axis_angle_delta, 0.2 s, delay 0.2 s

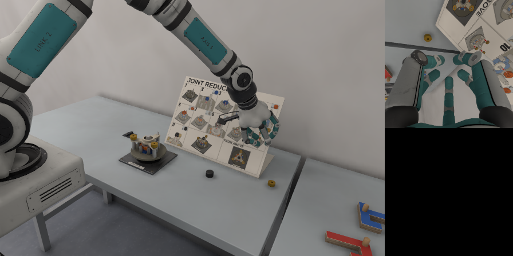R 623 -399 170, 44 -31 -84, 73 -42 54, 35, tips 0 -26 146, 25 -8 147, 15 21 146, -15 21 146, -25 -8 146. Base. Camera -175 -571 565, 79 43 -43, 50 -86 5

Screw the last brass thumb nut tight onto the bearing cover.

position: 0.5 -5.6 -4.0; rotation: 0.27 0.83 0.49 22.8; gripper: 3.5; thumb: 0.0 0.1 0.0; index: 0.0 0.0 0.0; middle: 0.0 -0.1 0.0; ring: 0.0 0.1 0.0; little: 0.0 0.0 0.0
base: 0.0 0.0 0.0
